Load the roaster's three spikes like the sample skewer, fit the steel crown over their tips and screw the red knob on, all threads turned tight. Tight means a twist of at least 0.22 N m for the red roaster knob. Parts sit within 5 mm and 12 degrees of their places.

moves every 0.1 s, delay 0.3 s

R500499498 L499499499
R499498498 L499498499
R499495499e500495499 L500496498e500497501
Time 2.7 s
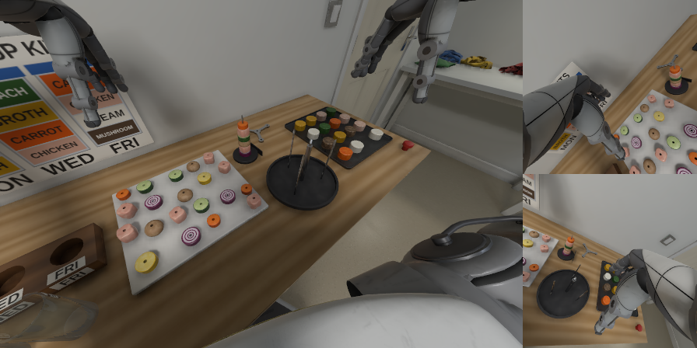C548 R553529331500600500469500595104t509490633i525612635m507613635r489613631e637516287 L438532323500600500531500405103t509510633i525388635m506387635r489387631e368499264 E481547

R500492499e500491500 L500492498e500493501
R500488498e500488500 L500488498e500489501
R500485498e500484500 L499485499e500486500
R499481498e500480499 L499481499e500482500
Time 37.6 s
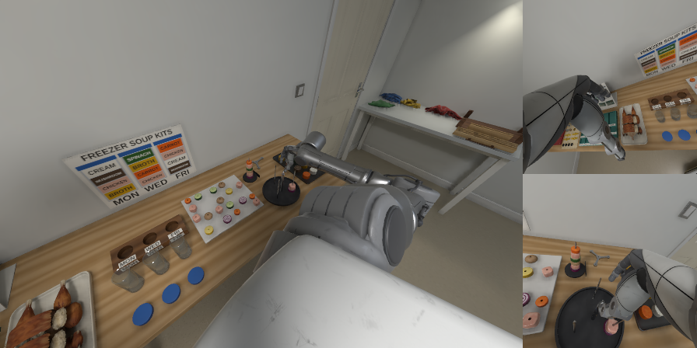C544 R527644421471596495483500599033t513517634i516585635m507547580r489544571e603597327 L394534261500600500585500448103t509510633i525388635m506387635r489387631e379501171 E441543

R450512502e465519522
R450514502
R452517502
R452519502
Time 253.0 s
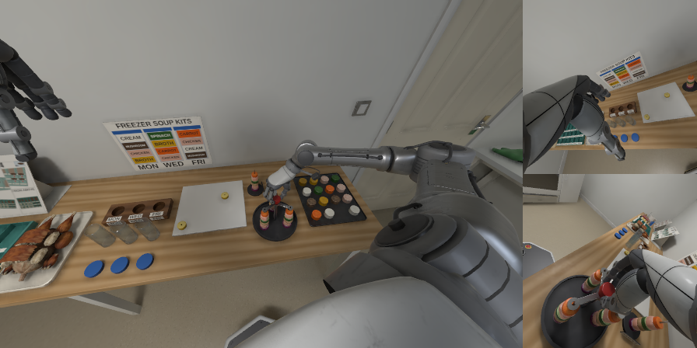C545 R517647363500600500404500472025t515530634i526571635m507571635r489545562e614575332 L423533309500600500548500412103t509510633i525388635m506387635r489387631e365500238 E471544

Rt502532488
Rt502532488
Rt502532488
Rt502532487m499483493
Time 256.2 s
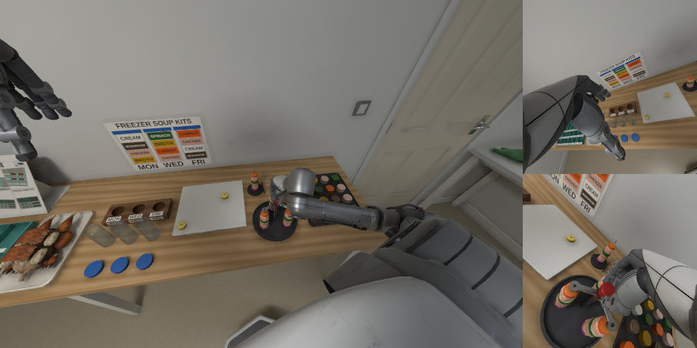C545 R517647363500600500467500594024t515530634i527570635m507571636r489547560e608614311 L423533309500600500548500412103t509510633i525388635m506387635r489387631e365500238 E471544

Rm500501500
Ri500501500
Rt500500499i500501500m500501500
Ri500502500m500501500
Rt499496500i500505500m500505500r500499501
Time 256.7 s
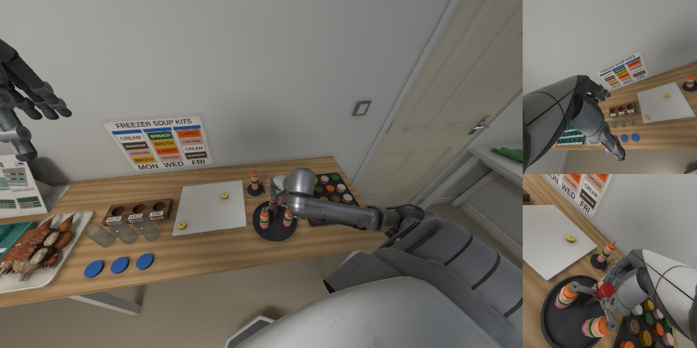C545 R517647363500600500468500595028t515528634i527572635m507572636r489547560e608614311 L423533309500600500548500412103t509510633i525388635m506387635r489387631e365500239 E471544

Rt499494500i499506500m500507499r500498505
Rt499496501i499504500r500497507
Rt500500501i499501500m500501500r500497507
R500496498t500498500i499503500m500502500r500499506
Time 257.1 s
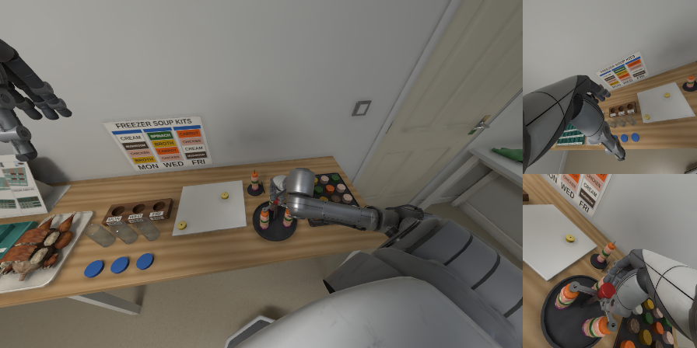C545 R517647363500600500468500595031t515527633i527574636m507574636r489547560e608614311 L423533309500600500548500412103t509510633i525388635m506387635r489387631e365500239 E471544

R500491498t499495500i499506500m500505500
R500484498t499491500i500509500m500508500
R500476498t499492500i500508500m500508500r500500501
R501477497500498500500
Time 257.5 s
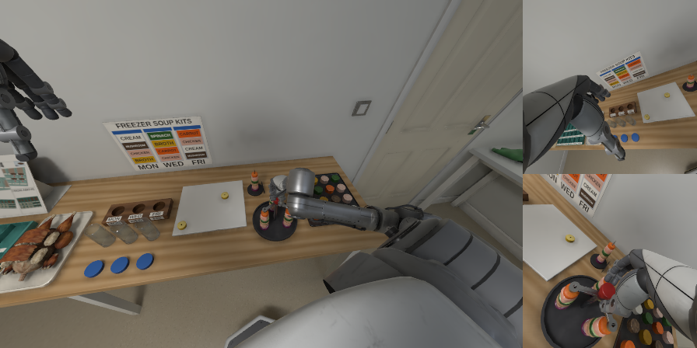C545 R517647363500600500468500595040t514523634i526578636m507579635r489543569e608614311 L423533309500600500548500412103t509510633i525388635m506387635r489387631e365500239 E471544

R501484496500497500500
R501490495500497500500
R501492495500497500500
R501491495500497500500
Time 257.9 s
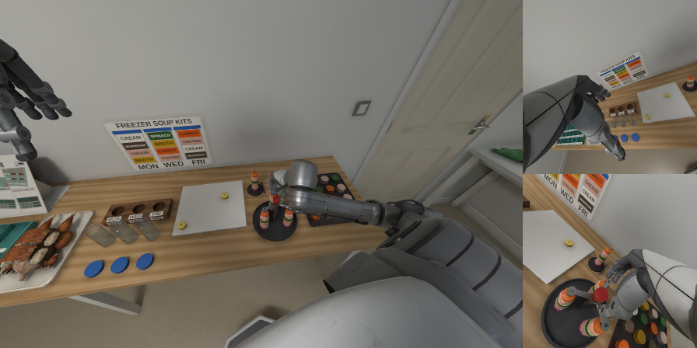C545 R517638363500600500467500595058t513514634i526588636m507588635r489544571e608612314 L423533309500600500548500412103t509510633i525388635m506387635r489387631e365500239 E471544

R500490495500497500500e496505499
R500490496500497500500e485524489
R500491497501497500500e472541480
R498488499502497500500e445562470
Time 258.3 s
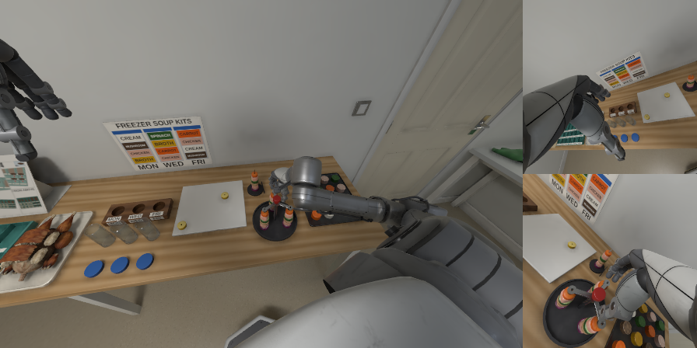C545 R518635361500600500463500593059t512513634i526588636m507589635r489544571e610609315 L423533309500600500548500412103t509510633i525388635m506387635r489387631e365500239 E471544

R500489497501497499500e414574460
R503491494500498499500e391567457
R504493490499497499500e378548461
R502496489499497498500e407523475
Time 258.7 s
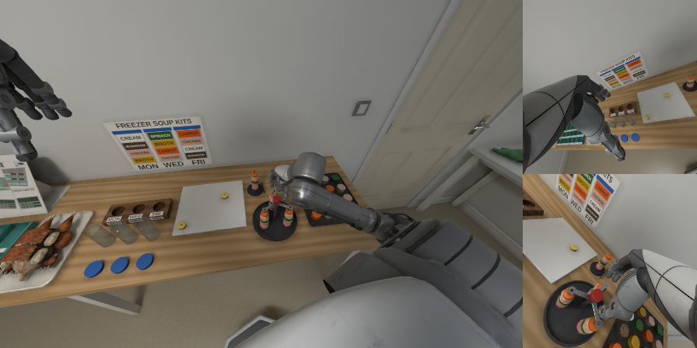C545 R517630361499600502459498591059t512513634i526588636m507589635r489544571e597626307 L423533309500600500548500412103t509510633i525388635m506387635r489387631e365500239 E471544

R500499493499498498500e455506490
Re487500500
hold
hold
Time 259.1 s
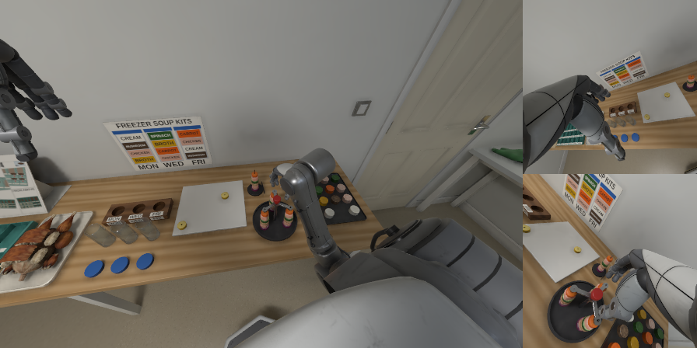C545 R519628358498600500455499589059t512513634i526588636m507589635r489544571e555647291 L423533310500600500548500412103t509510633i525388635m506387635r489387631e366500239 E471544

hold
hold
hold
hold
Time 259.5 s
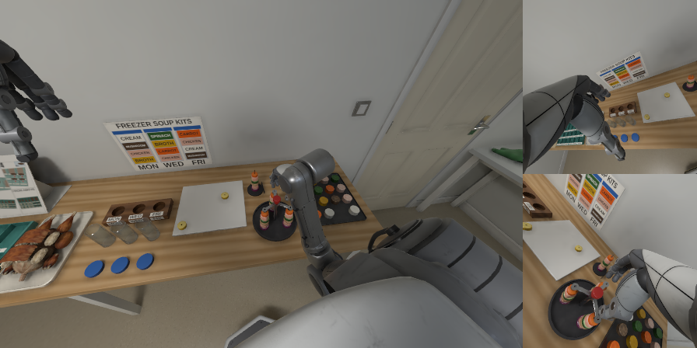C545 R519628358500600500454500589059t512513634i526588636m507589635r489544571e551647290 L423533309500600500548500412103t509510633i525388635m506387635r489387631e365500239 E471544

hold
R502500500
hold
hold
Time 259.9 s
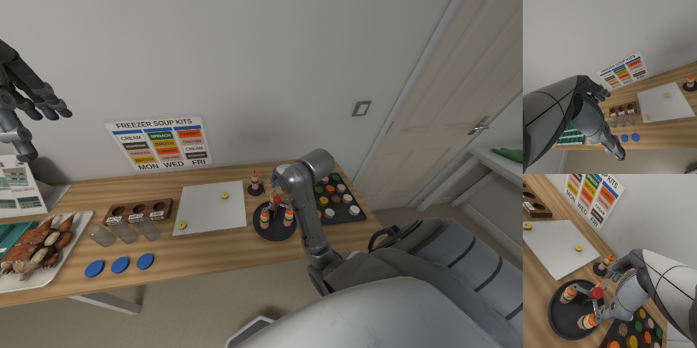C545 R519628358500600500454500589059t512513634i526588636m507589635r489544571e551647291 L423533309500600500548500412103t509510633i525388635m506387635r489387631e365500239 E471544

R500499499
hold
R499494502e513496512
R496484508e537487533
R495477513e549477548
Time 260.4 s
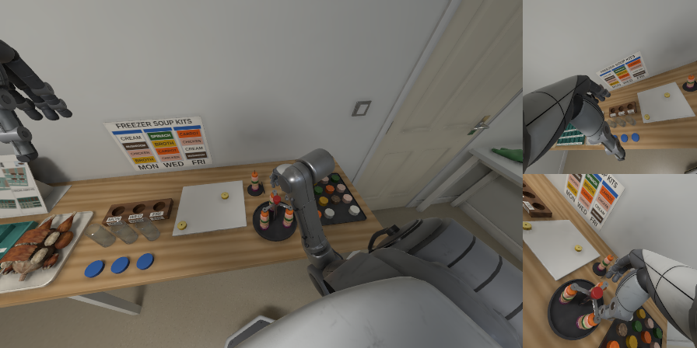C545 R519628358500600500454500589059t512513634i526588636m507589635r489544571e551647291 L423533309500600500548500412103t509510633i525388635m506387635r489387631e365500239 E471544

R496474515e545471550
R496476513e532472542
R495480509e519478531
R496486505e510486519
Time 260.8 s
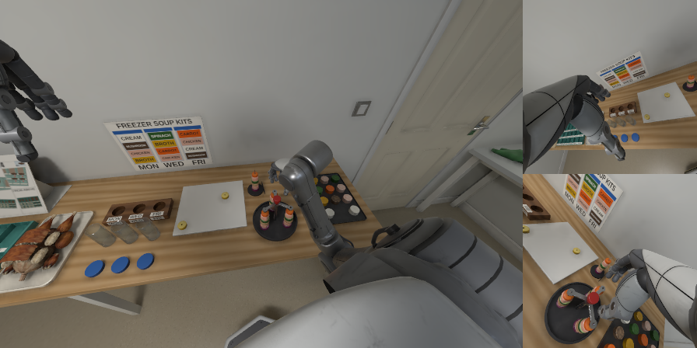C545 R518622361500600500454500589059t512513634i526588636m507589635r489544571e564642303 L423533309500600500548500412103t509510633i525388635m506387635r489387631e365500239 E471544

hold
hold
R501499499
hold
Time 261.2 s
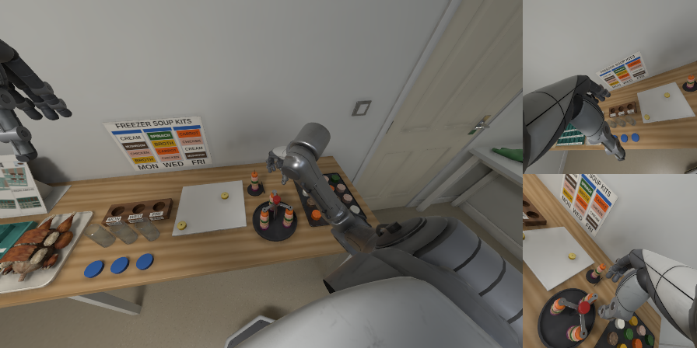C545 R516614366500600500454500589059t512513634i526588636m507589635r489544571e574632316 L423533309500600500548500412103t509510633i525388635m506387635r489387631e365500238 E471544

hold
hold
hold
hold
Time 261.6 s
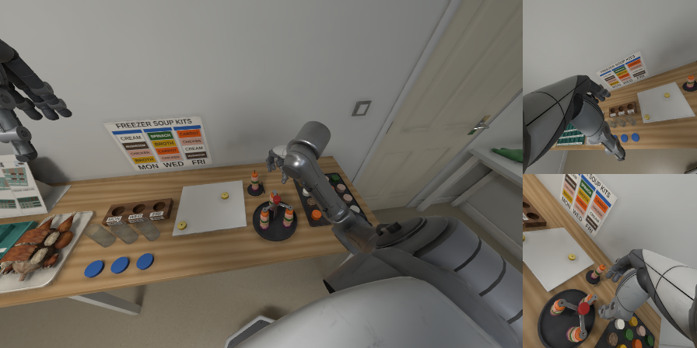C545 R516614366500600500454500589059t512513634i526588636m507589635r489544571e574632316 L423533309500600500548500412103t509510633i525388635m506387635r489387631e365500239 E471544

hold
hold
hold
hold
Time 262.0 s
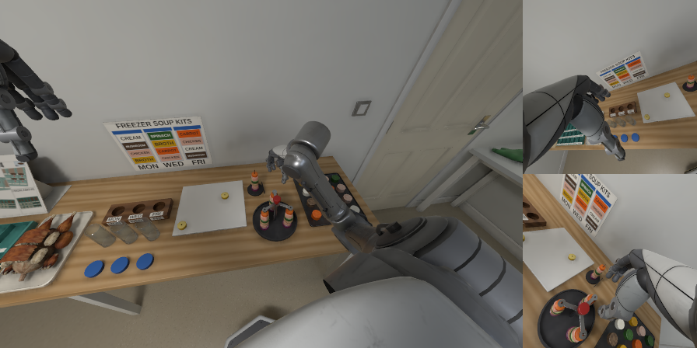C545 R516614366500600500454500589059t512513634i526588636m507589635r489544571e574632316 L423533309500600500548500412103t509510633i525388635m506387635r489387631e365500238 E471544

hold
hold
hold
hold
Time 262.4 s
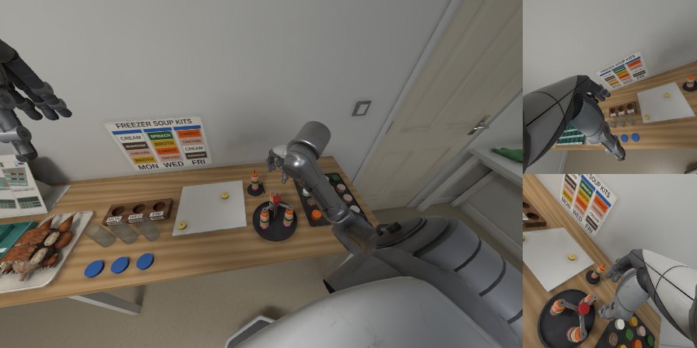C545 R516614366500600500454500589059t512513634i526588636m507589635r489544571e574632316 L423533309500600500548500412103t509510633i525388635m506387635r489387631e365500239 E471544

done
